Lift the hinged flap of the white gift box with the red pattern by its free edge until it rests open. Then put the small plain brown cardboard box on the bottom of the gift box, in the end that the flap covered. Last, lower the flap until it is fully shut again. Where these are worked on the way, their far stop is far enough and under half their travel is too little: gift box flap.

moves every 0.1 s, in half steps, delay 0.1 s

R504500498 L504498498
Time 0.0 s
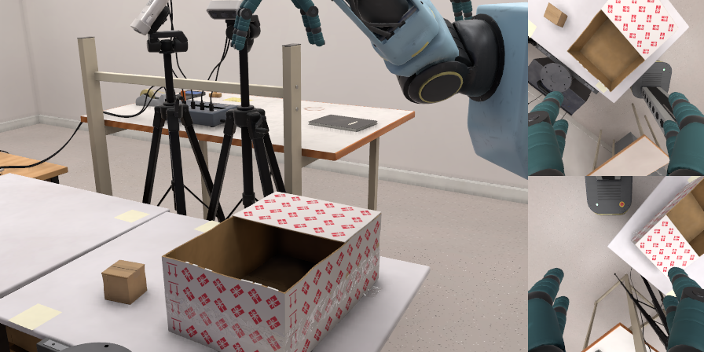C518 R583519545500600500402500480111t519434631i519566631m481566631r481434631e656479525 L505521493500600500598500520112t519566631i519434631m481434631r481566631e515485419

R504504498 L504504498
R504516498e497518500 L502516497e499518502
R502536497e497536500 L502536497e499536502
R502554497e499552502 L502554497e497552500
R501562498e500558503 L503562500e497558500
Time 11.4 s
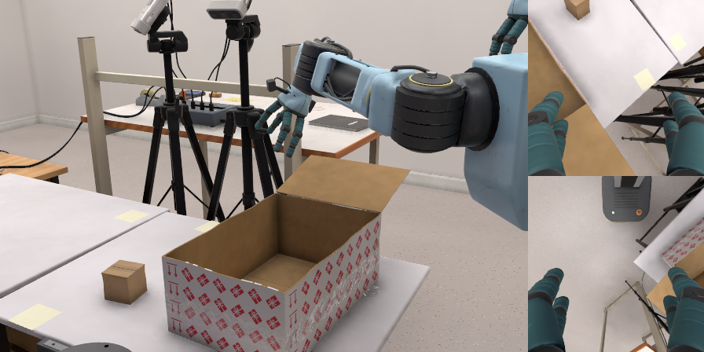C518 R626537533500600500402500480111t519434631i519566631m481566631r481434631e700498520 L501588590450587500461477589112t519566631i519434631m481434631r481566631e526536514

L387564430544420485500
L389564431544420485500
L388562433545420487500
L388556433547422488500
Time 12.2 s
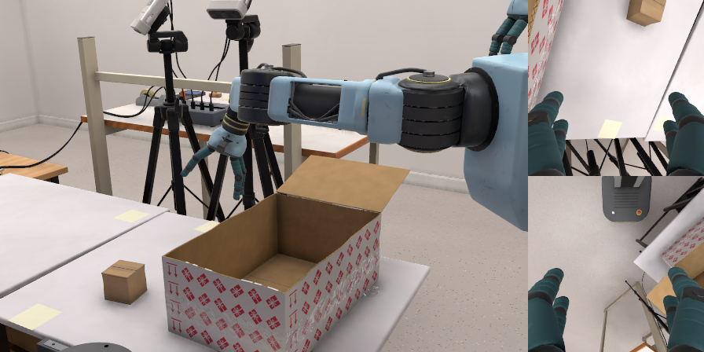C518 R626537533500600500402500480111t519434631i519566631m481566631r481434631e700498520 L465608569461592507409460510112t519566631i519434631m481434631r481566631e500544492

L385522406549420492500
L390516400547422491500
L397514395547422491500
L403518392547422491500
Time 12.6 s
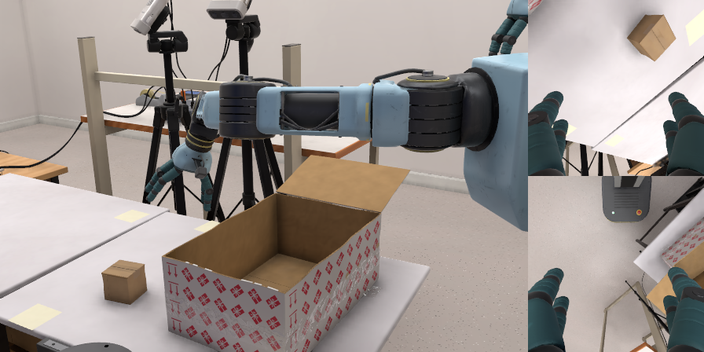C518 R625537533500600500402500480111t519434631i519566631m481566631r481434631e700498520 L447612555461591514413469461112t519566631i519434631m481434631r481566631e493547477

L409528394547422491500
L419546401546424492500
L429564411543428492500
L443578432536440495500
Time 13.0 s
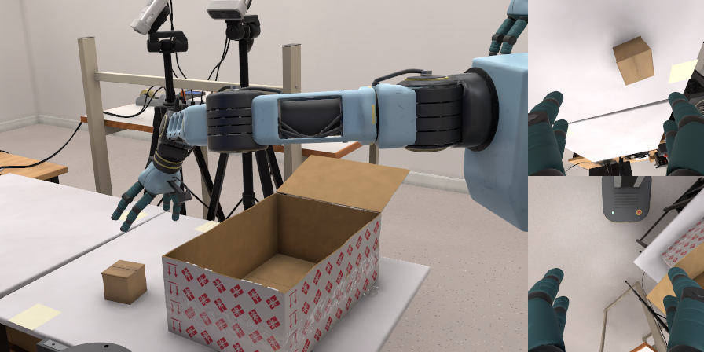C518 R626537533500600500402500480111t519434631i519566631m481566631r481434631e700498520 L432617539459589520437488423112t519566631i519434631m481434631r481566631e490548463

L459580452527454498500
L474570471520470500500
R504500498 L489556484512482501500
L496534492507490500500
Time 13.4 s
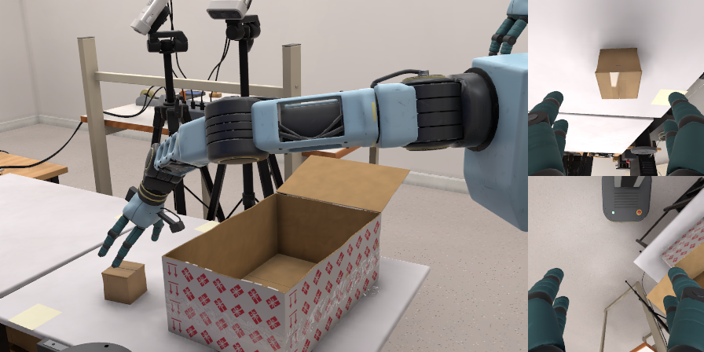C518 R625537533500600500402500480111t519434631i519566631m481566631r481434631e700498520 L425629531455586523459502409112t519566631i519434631m481434631r481566631e489551460

L501516496
hold
hold
hold
L496522502t500494500i500507500m500506500r500494500
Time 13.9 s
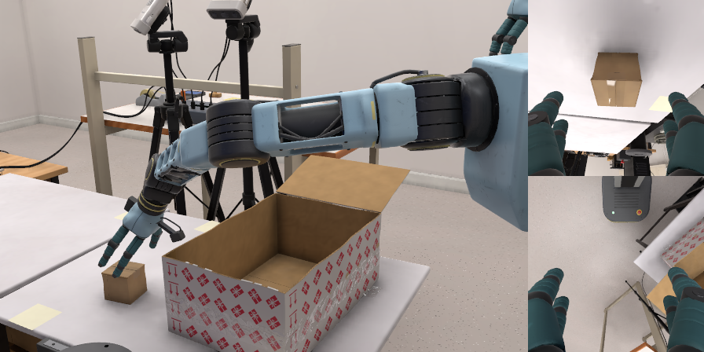C518 R626537533500600500402500480111t519434631i519566631m481566631r481434631e700498520 L425633531454586523461504408112t519566631i519434631m481434631r481566631e490552461

L492548504t500488500i500513500m500512500r500488500
L485572506
L481580508t500490500i500512500m500511500r500489500
L484570508t500489500i500512500m500511500r500489500
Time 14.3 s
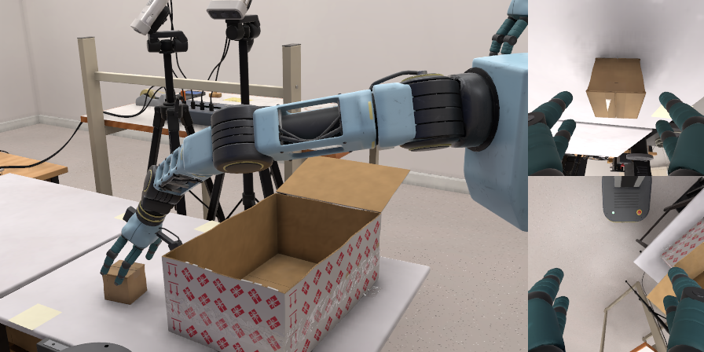C518 R626537533500600500402500480111t519434631i519566631m481566631r481434631e700498520 L423640532454586523461504408093t519555632i519445631m481444632r481556631e491556465

L488554506t500489500i500512500m500511500r500489500
L493530502t500490500i500512500m500510500r500489500
Lt500490500i500512500m500510500r500489500
L501504498t500491500i500505500m500511500r500489500
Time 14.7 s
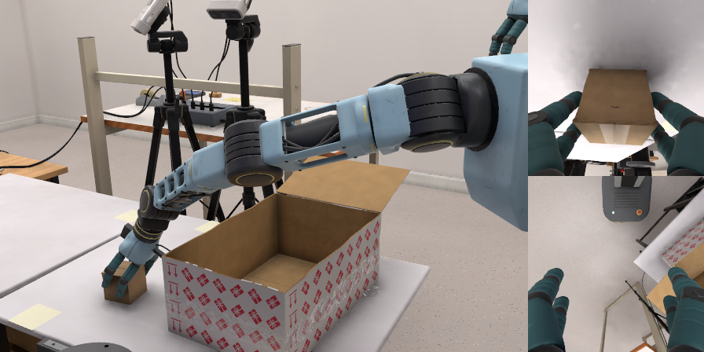C518 R626537533500600500402500480111t519434631i519566631m481566631r481434631e700498520 L421649533455586523461504408068t519542632i519459631m481456632r481543632e495564474

Lt500500499i500501500m500500499r500500499
Lt500498500i500507500m500503500r500496500
Lt500494499i500514499m500509499r500491499
L504486501500502500500m500510500
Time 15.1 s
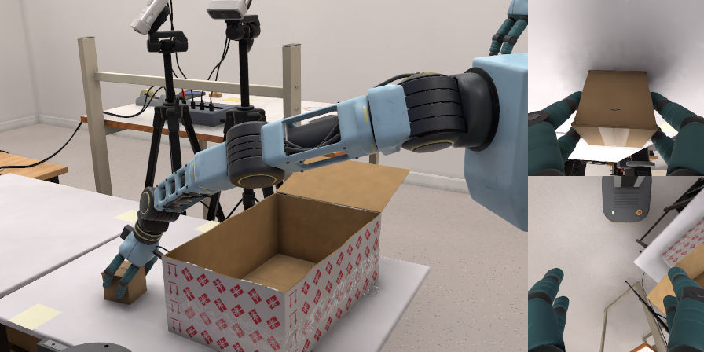C518 R626537533500600500402500480111t519434631i519566631m481566631r481434631e700498520 L421649533454586523461504408065t519541631i519460631m481459631r481541631e496565475

L505464504498506499500
L512434511500512497500r500490500
L523404520499518494500
L541382526499524492500
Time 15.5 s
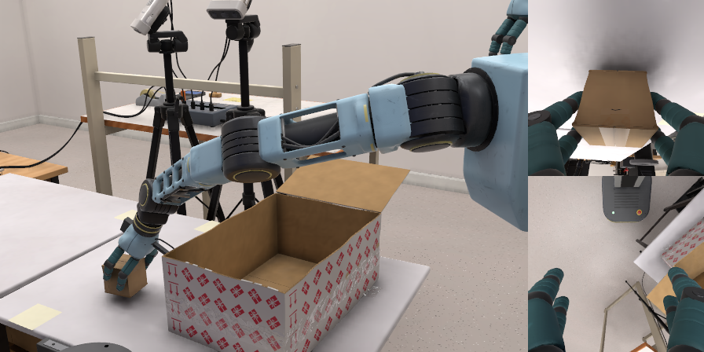C518 R625537533500600500402500480111t519434631i519566631m481566631r481434631e700498520 L421644534456586524458504409063t519540631i519461631m481461631r481540631e494562473

L557372528499526492500
L576372529500528493500
L590378527500530493500
L603388523501530496500
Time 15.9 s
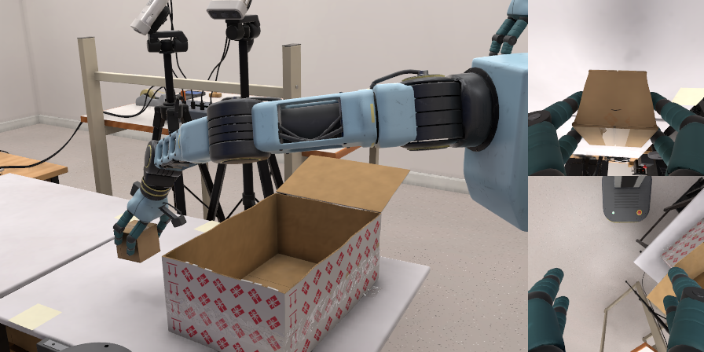C518 R626537533500600500402500480111t519434631i519566631m481566631r481434631e700498520 L430625539463588529446505416062t519540631i519461631m481461631r481540632e490552463

L615396517500528497500
L626406509500526500500
L632416504500526500500
L637426498499526502500
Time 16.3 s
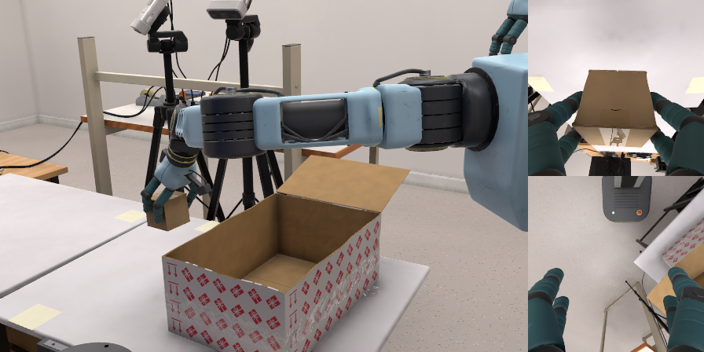C518 R626537533500600500402500480111t519434631i519566631m481566631r481434631e700498520 L448609542468588535434506425062t519540631i519461631m481461631r481540632e489547452

L643438493500526503500
L648452489499528504500
L651464486500528503500
L654482486500530503500
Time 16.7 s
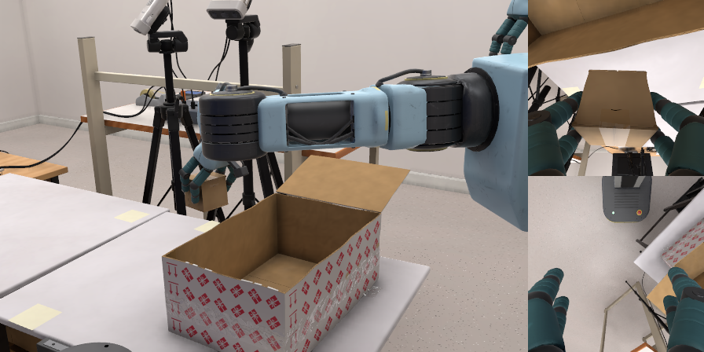C518 R626537533500600500402500480111t519434631i519566631m481566631r481434631e700498520 L469600541471587539424504435062t519540631i519461631m481461631r481540632e489545444

L654502486500530503500
L648530489502532501500
L638558496502532501500
L619586505503534500500
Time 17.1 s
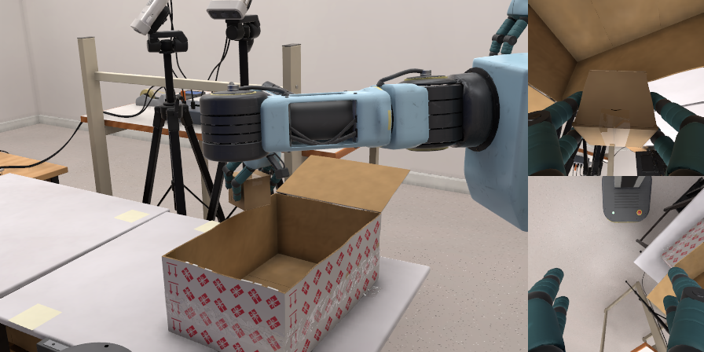C518 R626537533500600500402500480111t519434631i519566631m481566631r481434631e700498520 L493601540476587544415503448062t519540631i519461631m481461631r481540632e490544441

L599608512501532498500
L578626516501530498500
L562636514501530498500e496528562
L550640510501528498500e499528564
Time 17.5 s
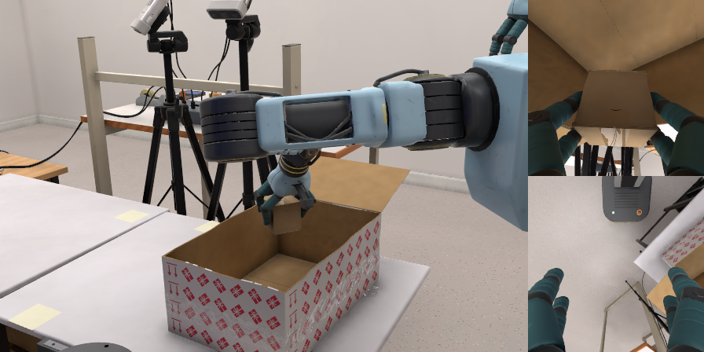C518 R626537533500600500402500480111t519434631i519566631m481566631r481434631e700498520 L508617542483586548407503462062t519540631i519461631m481461631r481539632e489547447

L541634506501526498500e503530560
L530620503500522500500e505534554
L523602500500520500500e506532545
L517580500502514501500e507528538
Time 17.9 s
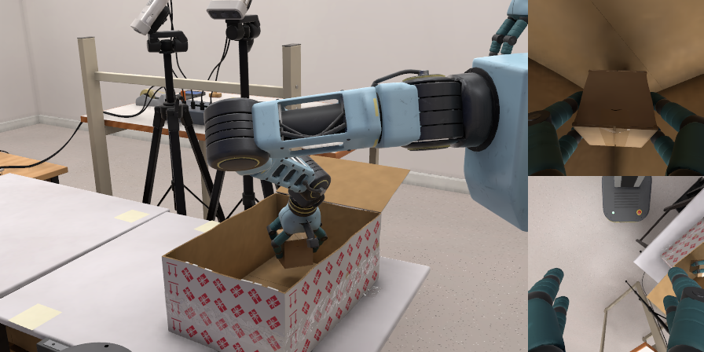C518 R626537533500600500402500480111t519434631i519566631m481566631r481434631e700498520 L514638544490586550403503475062t519540631i519461631m481461632r481539632e489552456

L513560500503510500500e506520529
L508540499
L504520498500504500500
hold
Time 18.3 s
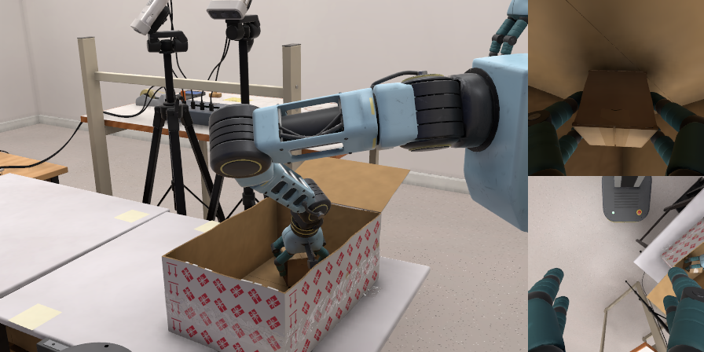C518 R626537533500600500402500480111t519434631i519566631m481566631r481434631e700498520 L516648544493586551402504481062t519540631i519461631m481461631r481539632e490555461

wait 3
L503500500t500497500i500506500m500504500r500495500
Lt500501500i500499500m500499500r500499500
Lt500502500i500498500m500498500r500502500
Lt500504500i500496500m500496500r500504500
Lt500510500i500489500m500490500r500510500
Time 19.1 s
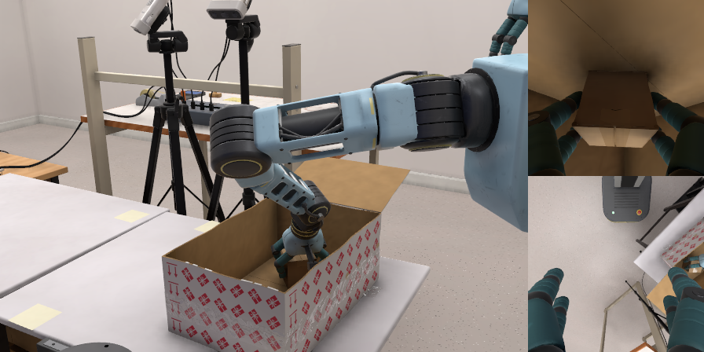C518 R626537533500600500402500480111t519434631i519566631m481566631r481434631e700498520 L516649544493586551402503482066t519542631i519459631m481459631r481541632e490556462

Lt500512500i500487500m500488500r500514500
L501498498t500508500i500490500r500509500
hold
Lr500501499
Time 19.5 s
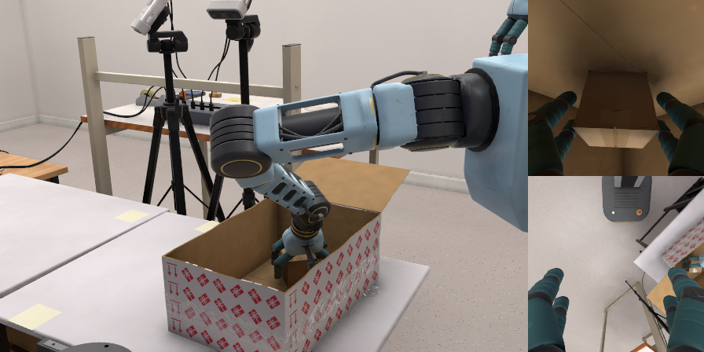C518 R626537533500600500402500480111t519434631i519566631m481566631r481434631e700498520 L516649544493586551402503482089t519553631i519447631m481448632r481553632e490556462

hold
L502488497
L504466491499502502500
L508436486496506505500
L512404484494512511500
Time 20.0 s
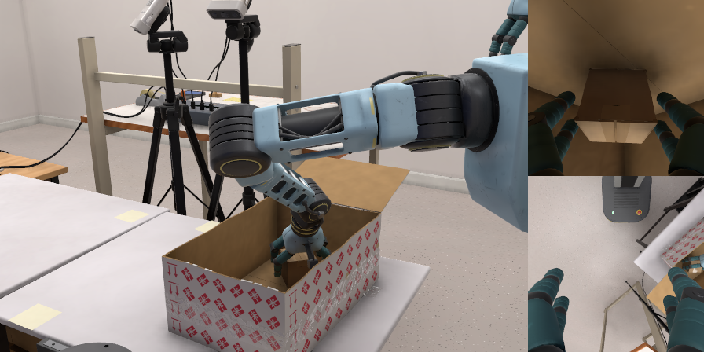C518 R626537533500600500402500480111t519434631i519566631m481566631r481434631e700498520 L516646543493586551402503482090t519553631i519447631m481447632r481553631e490555461

L520380490491522516500
L524366501485534524500
L531362516480546530500
L533366530474558535500
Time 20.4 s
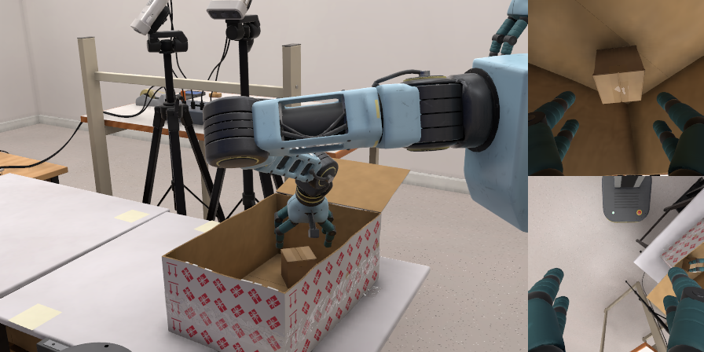C518 R626537533500600500402500480111t519434631i519566631m481566631r481434631e700498520 L518628542491588547400493494090t519553631i519447631m481447632r481553631e489550455

L532378541471566538500
L530394550468572539500e509472587
L528412559467572538500e516470602
L528428566467572538500e529466612
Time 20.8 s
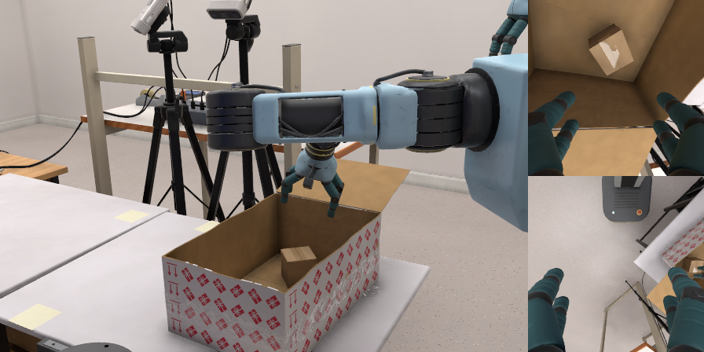C518 R626537533500600500402500480111t519434631i519566631m481566631r481434631e700498520 L523610549488592537408476530090t519553631i519447631m481447632r481553631e489547462

L527444573465572536500
L530456580468572536500
L534464588468572536500
L539470594468574536500
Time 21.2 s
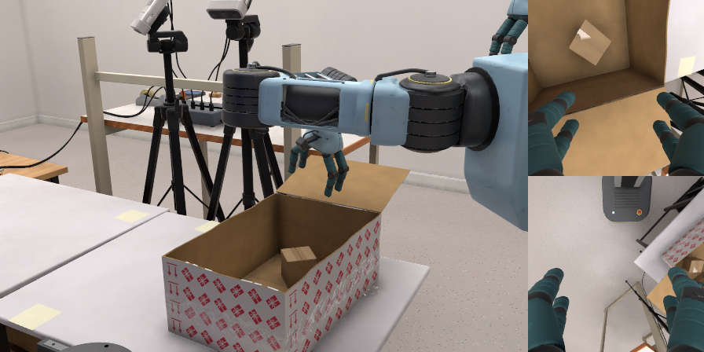C518 R626537533500600500402500480111t519434631i519566631m481566631r481434631e700498520 L526601560482595525433470568090t519553631i519447631m481447632r481553631e494542480

L545472599468574536500
L555474604469576534500
L568472606470576533500
L580470603472578531500
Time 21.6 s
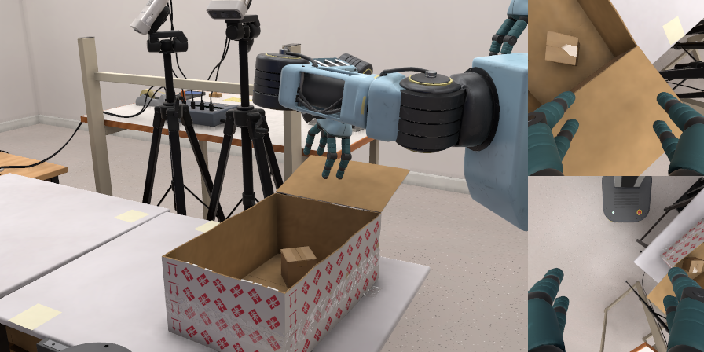C518 R626537533500600500402500480111t519434631i519566631m481566631r481434631e700498520 L533597576473595516472476593090t519553631i519447631m481447632r481553631e507539499

L591470596472580531500
L596472585472580531500
L597478571470580530500
L593484555469578532500
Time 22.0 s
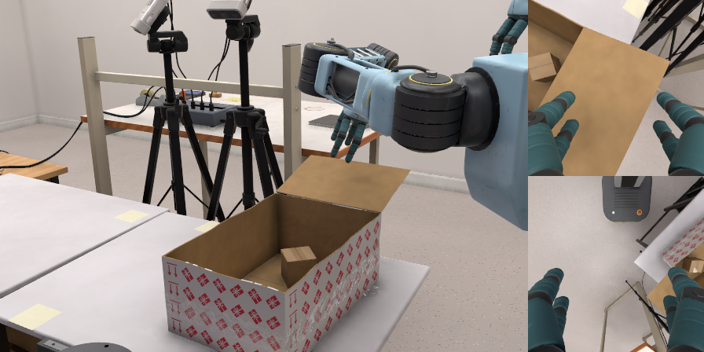C518 R626537533500600500402500480111t519434631i519566631m481566631r481434631e700498520 L546593591464592514516492598090t519553631i519447631m481447632r481553631e527537515

L585492537466574532500
L574500521463572532500
L562508507458568533500
L550516493455564533500
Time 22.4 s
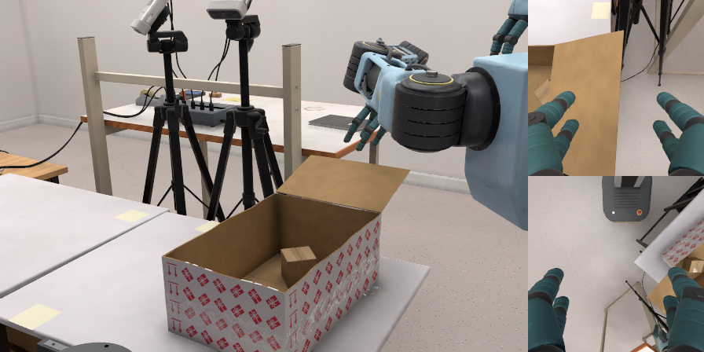C518 R626537533500600500402500480111t519434631i519566631m481566631r481434631e700498520 L559591598454588512553517583090t519553631i519447631m481447632r481553631e549538521

L540526480453558532500
L530538467453552532500
L521550458454542531500
L512562451458532526500
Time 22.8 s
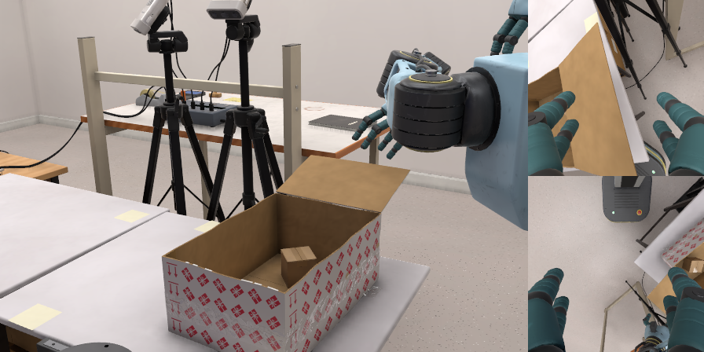C518 R626537533500600500402500480111t519434631i519566631m481566631r481434631e700498520 L566596595442581506570546555090t519553631i519447631m481447632r481553631e566543522

L506562452467520520500
L501554458478510513500
L498540469487504508500
hold
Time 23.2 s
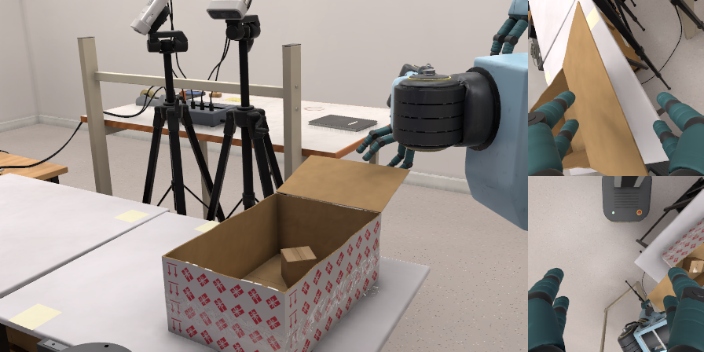C518 R626537533500600500402500480111t519434631i519566631m481566631r481434631e700498520 L567605589434575499569562537090t519553631i519447631m481447632r481553631e571549521

hold
L498502493
hold
L498498496500500500500
hold
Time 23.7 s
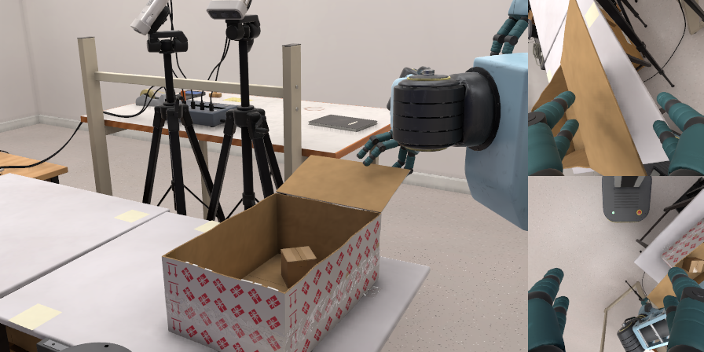C518 R626537533500600500402500480111t519434631i519566631m481566631r481434631e700498520 L567607587433574498569563536090t519553631i519447631m481447632r481553631e571551521

hold
hold
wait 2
L486486489501494496500t500488500i500511499m500510499r500487500
L472470484503486490500
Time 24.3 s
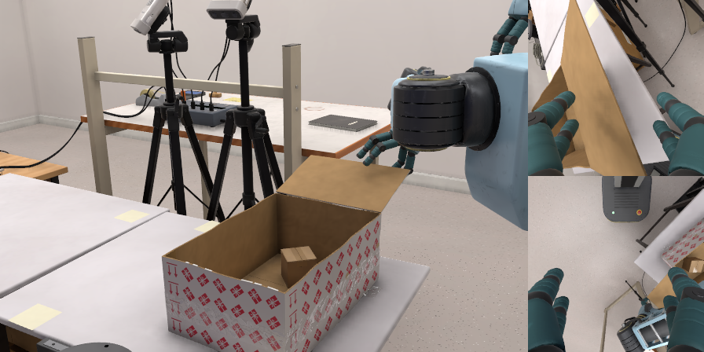C518 R626537533500600500402500480111t519434631i519566631m481566631r481434631e700498520 L567607587433574498569563536090t519553631i519447631m481447632r481553631e571551520

L453446479506474482500t500488500i500511500m500511500r500488500
L440428477509466474500t500488500i500512500m500512500r500488500
L428412473513460470500t500488500i500513500m500512500r500488500
L420406467514458465500t500488500i500512500m500512500r500488500
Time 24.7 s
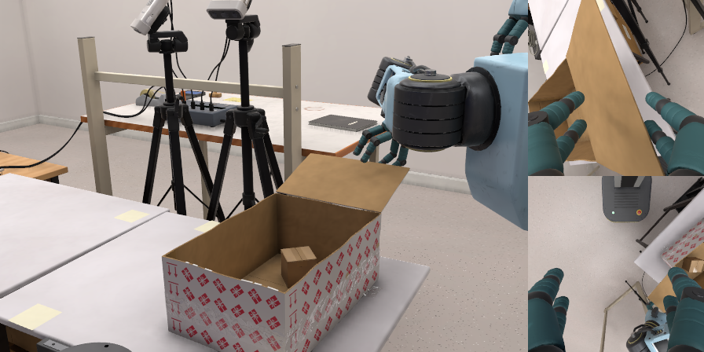C518 R626537533500600500402500480111t519434631i519566631m481566631r481434631e700498520 L562601585439579493569557544063t519539631i519459631m481458631r481540631e559545522

L412406457514462461500t500495500i500511500m500512500r500489500
L410412447514466458500t500495500i500505500m500505500r500495500
L409424439514474455500i500505500m500505500r500496500
L412436431512482451500t500496499i500504499m500504499r500496499
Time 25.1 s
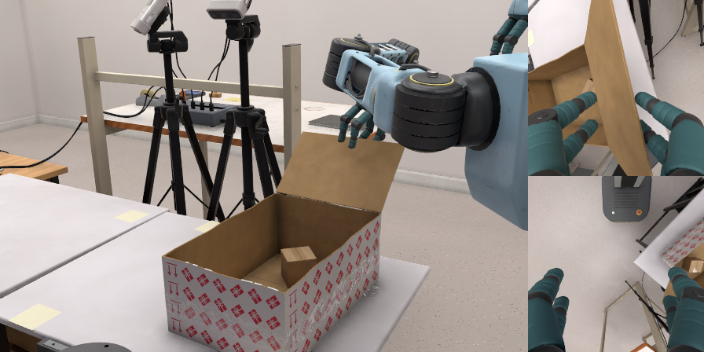C518 R626537533500600500402500480111t519434631i519566631m481566631r481434631e700498520 L550587580457590490568539562040t519528631i519472631m481471631r481528631e536535518

L419450429510492450500t500493498i500510498m500510498r500490498
L424460428509498449500t500499500i500501500m500502500r500499500
L430474427506502449500t500502501
L434486428504504448500
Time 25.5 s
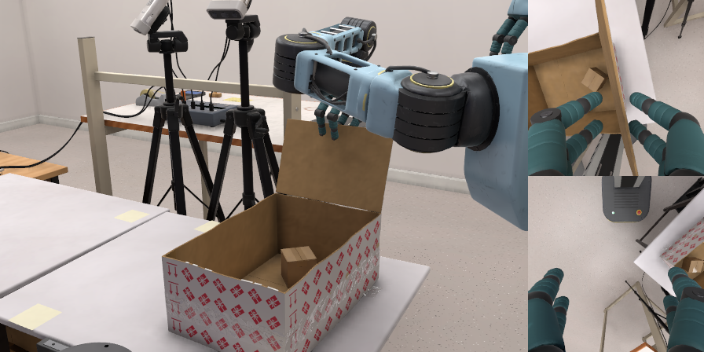C518 R626537533500600500402500480111t519434631i519566631m481566631r481434631e700498520 L537579570483598494571517569028t519522630i519478630m481477630r481522630e513532504

L435498426501506448500
L438506426501508448500
L438516423500510447500
L437528420497510448500
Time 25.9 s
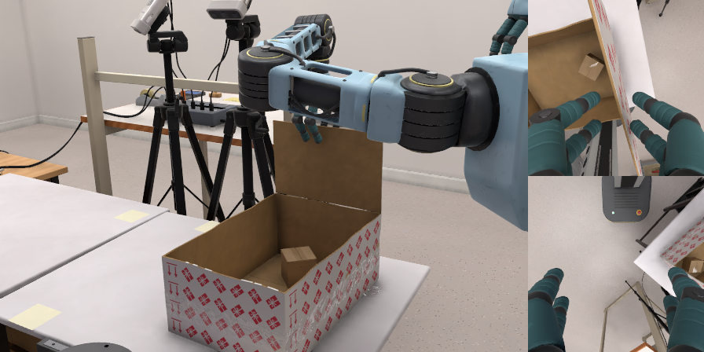C518 R626537533500600500402500480111t519434631i519566631m481566631r481434631e700498520 L527578559510599496574495567035t519526631i519475631m481475631r481525631e499537489

L435544413493512450500
L436562409491512453500
L439582409491512456500
L445598413493510460500
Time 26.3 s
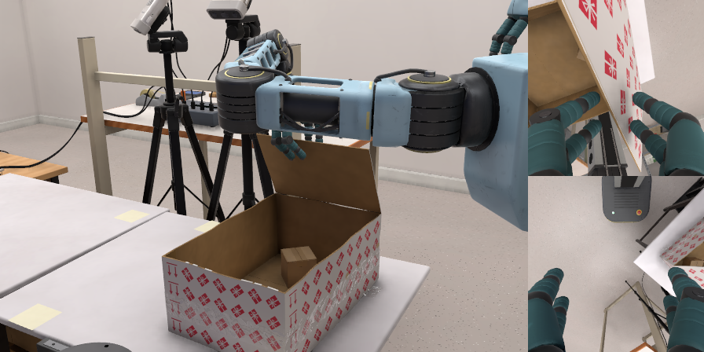C518 R626537533500600500402500480111t519434631i519566631m481566631r481434631e700498520 L518584546536593493574476562035t519526631i519475631m481475631r481525631e492542474

L454604425503506462500
L463602440514502465500
L472588457518498469500
L482572471521496476500
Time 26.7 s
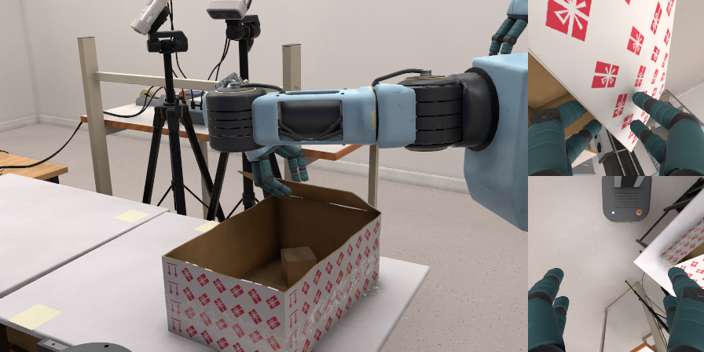C518 R626537533500600500402500480111t519434631i519566631m481566631r481434631e700498520 L510600533555583491570460559035t519526631i519475631m481475631r481525631e490547463

L489554482517494480500
L494542488516494485500
L497530490514496488500
L498522493512496491500
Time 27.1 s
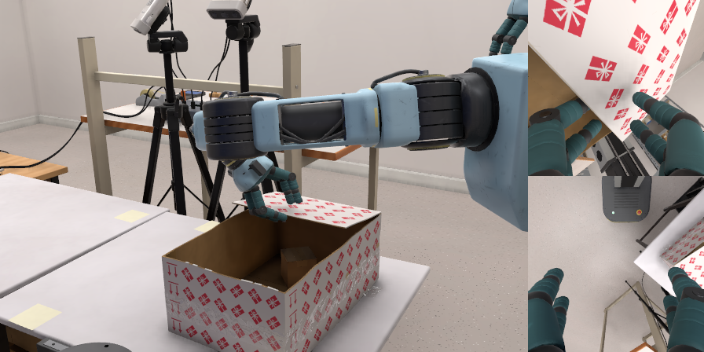C518 R626537533500600500402500480111t519434631i519566631m481566631r481434631e700498520 L508610530566575500563445556035t519526631i519475631m481475631r481525631e489549458

L499516494508498493500
L500512497506498495500
L501508498
L501506498502498497500
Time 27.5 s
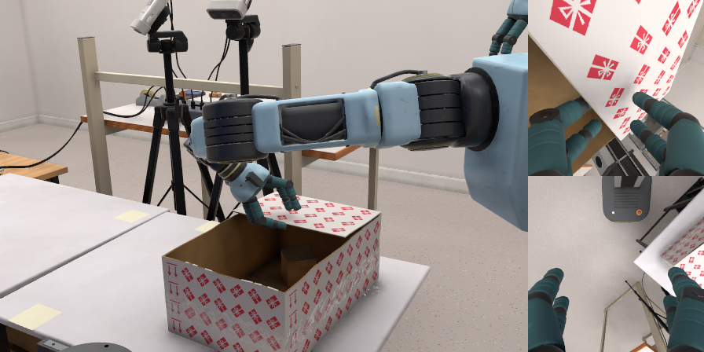C518 R626537533500600500402500480111t519434631i519566631m481566631r481434631e700498520 L507613529569572505559440554035t519526631i519475631m481475631r481525631e489550456

L502504497502498497500
L502504497
hold
L501502498503500500500
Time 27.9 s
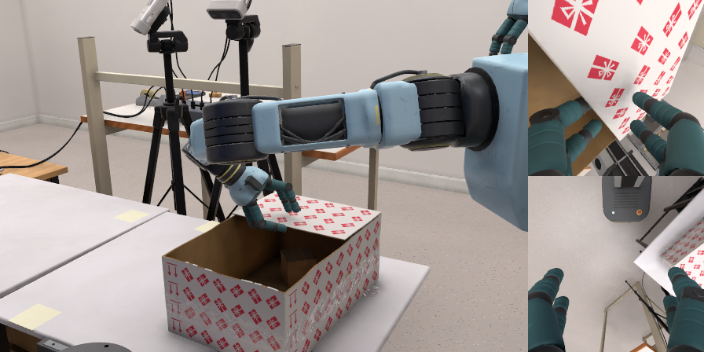C518 R626537533500600500402500480111t519434631i519566631m481566631r481434631e700498520 L507614529570571507557438553035t519526631i519475631m481475631r481525631e489550456

L501502498
L501502498503500500500
L501502498501500498500
hold
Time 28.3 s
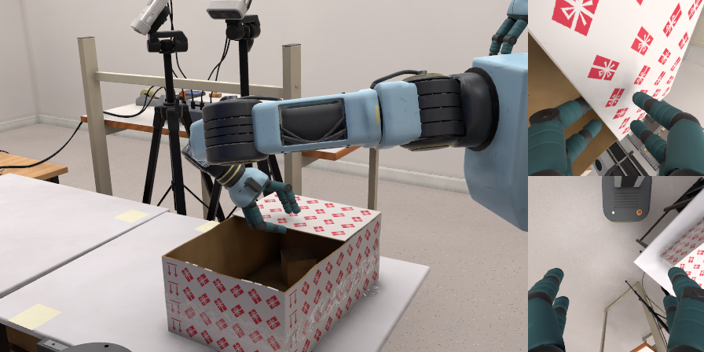C518 R626537533500600500402500480111t519434631i519566631m481566631r481434631e700498520 L507615529571570507557437552035t519526631i519475631m481475631r481525631e489550456

L504500498
hold
L504498498
hold
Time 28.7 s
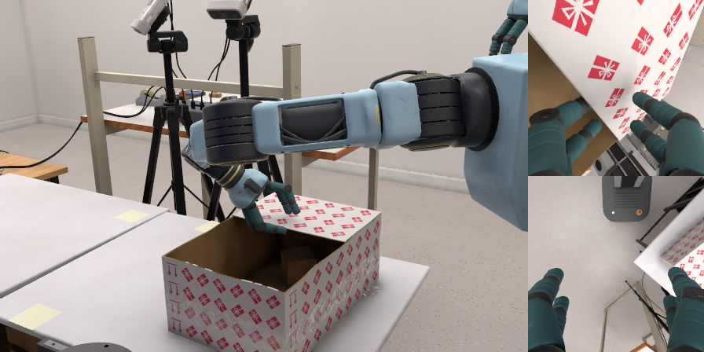C518 R626537533500600500402500480111t519434631i519566631m481566631r481434631e700498520 L507615529571570508557436552035t519526631i519475631m481475631r481525631e489551456

L499496492t500511500i500488500m500488500r500512500
L490492480504498498500t500523500i500476500m500476500r500524500
L484474471t500533500i500466500m500466500r500534500
L482448464t500529500i500468500m500468500r500532500
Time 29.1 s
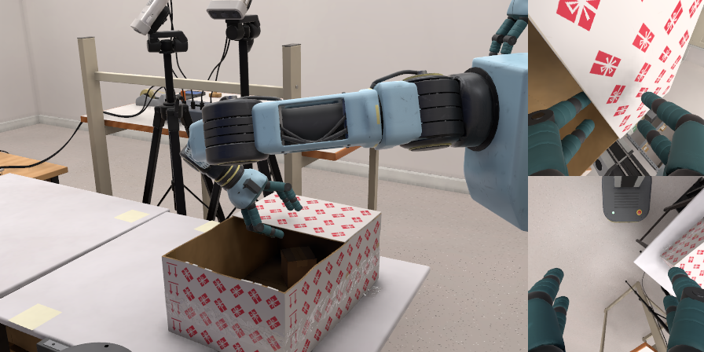C518 R626537533500600500402500480111t519434631i519566631m481566631r481434631e700498520 L506615528571570508556436552064t519541632i519461632m481461632r481539632e489550455

L495422464501500498500t500518499m500478499
L515404464t500509499r500511499
L531402466497502500500
L538410469
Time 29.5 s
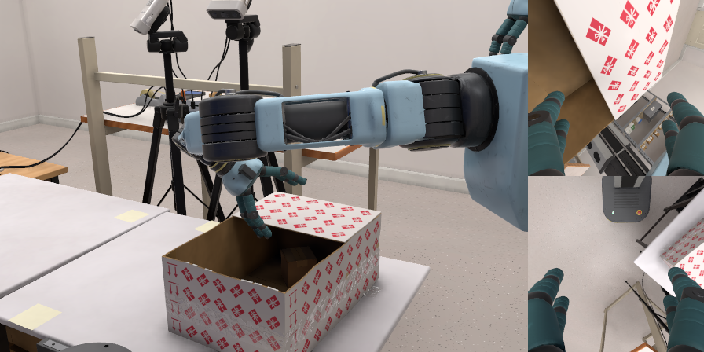C518 R626537533500600500402500480111t519434631i519566631m481566631r481434631e700498520 L506603523572569510556435552112t519565631i519434631m481434631r481565631e489547448

L535426474
L528444479497502500500
L522460484
hold
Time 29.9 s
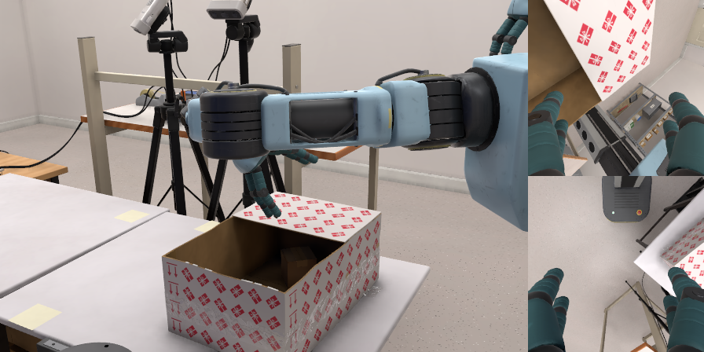C518 R626537533500600500402500480111t519434631i519566631m481566631r481434631e700498520 L511592519571570508557436552112t519566631i519434631m481434631r481566631e490543441

hold
L504496498500500500500
hold
hold
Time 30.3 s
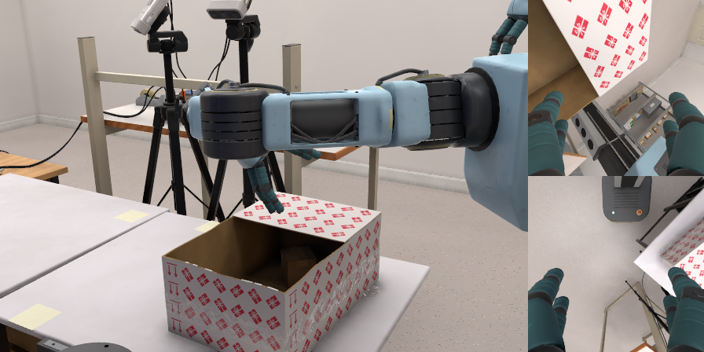C518 R626537533500600500402500480111t519434631i519566631m481566631r481434631e700498521 L512590518571570508557437552112t519566631i519434631m481434631r481566631e490543439

hold
hold
hold
hold
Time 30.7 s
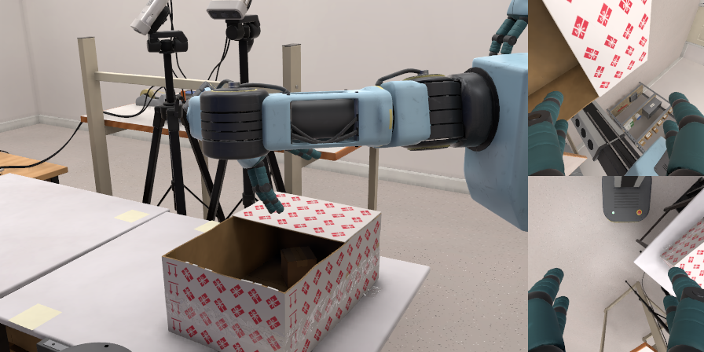C518 R626537533500600500402500480111t519434631i519566631m481566631r481434631e700498520 L512590518571570508557437552112t519566631i519434631m481434631r481566631e490543439

hold
hold
hold
hold
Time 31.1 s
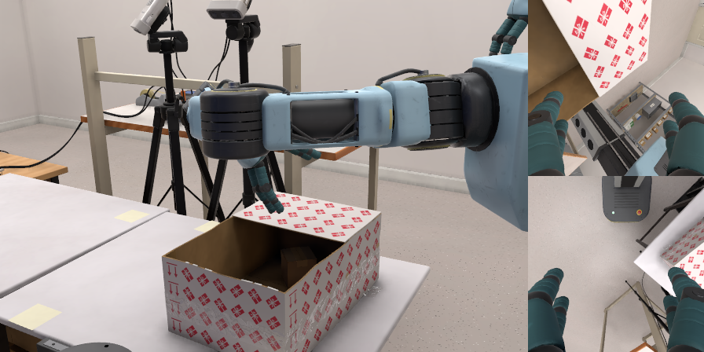C518 R626537533500600500402500480111t519434631i519566631m481566631r481434631e700498520 L512590518571570508557437552112t519566631i519434631m481434631r481566631e490543439

done
